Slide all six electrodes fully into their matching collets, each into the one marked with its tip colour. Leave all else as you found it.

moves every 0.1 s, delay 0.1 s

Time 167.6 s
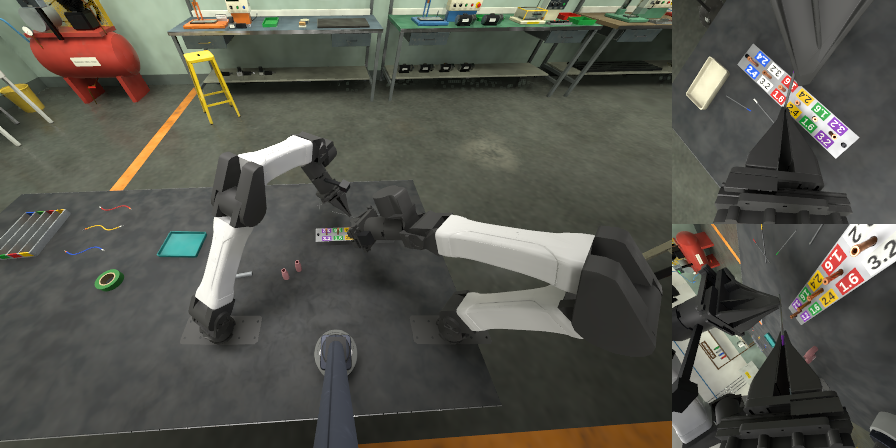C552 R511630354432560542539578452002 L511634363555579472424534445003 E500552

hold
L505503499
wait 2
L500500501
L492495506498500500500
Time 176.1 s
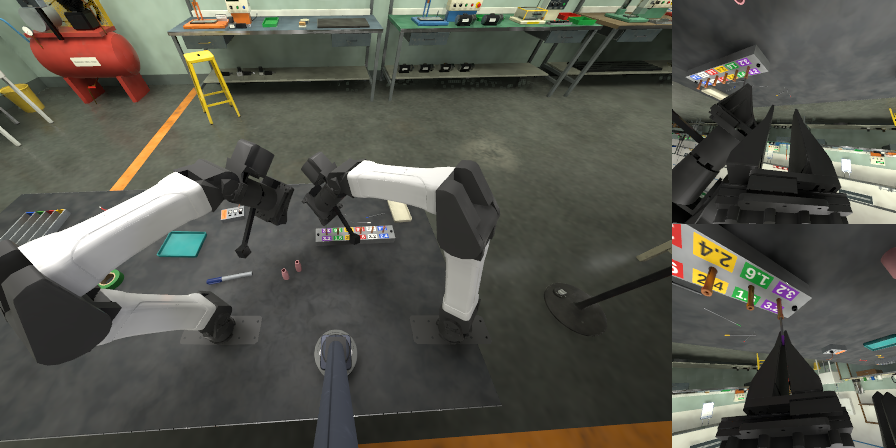C552 R489642359463587532430497428003 L462622349533580550416501554026 E500552

R497512500499498500512
hold
R498510500
R498510500499499500500
R498509500
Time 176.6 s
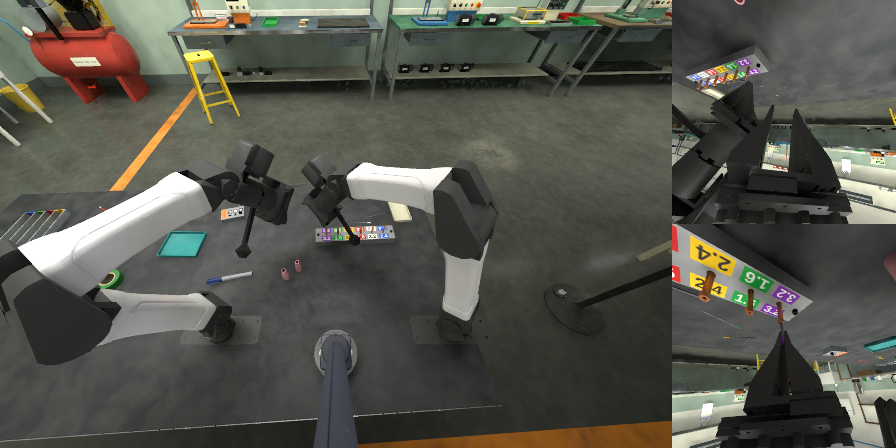C552 R489643360463587532431497428003 L462622349533580550416501554026 E500552

hold
hold
hold
hold
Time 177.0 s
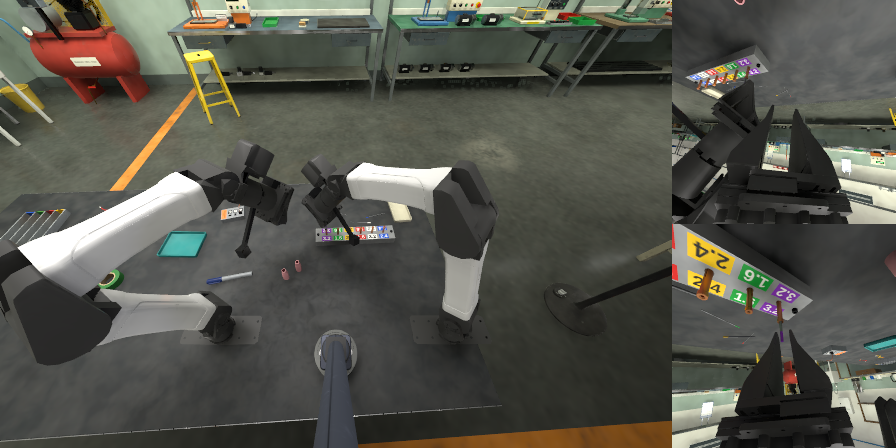C552 R488643360462587533431497428015 L462622349533580550416501554026 E500552

hold
R499493500500499501500
R498477502501499502500
R498469502502499503500
R498463502502499503511
R502466504501498501500
R510473505499497498500
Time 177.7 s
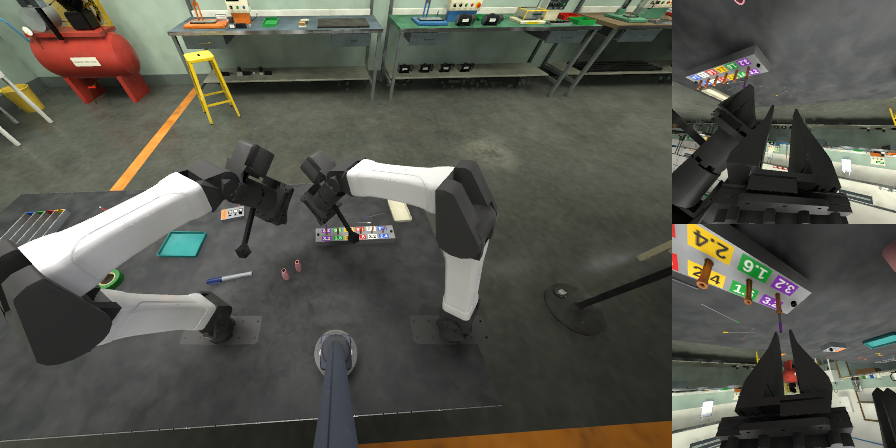C552 R487638361461586534431497428026 L462622349533580550416501554026 E500552

R522482510497492494500
R534493516496486491500 L501498502502500500500
R545503520495480489500 L508494508500498496500
R549512520494476487500 L518488516498496490500
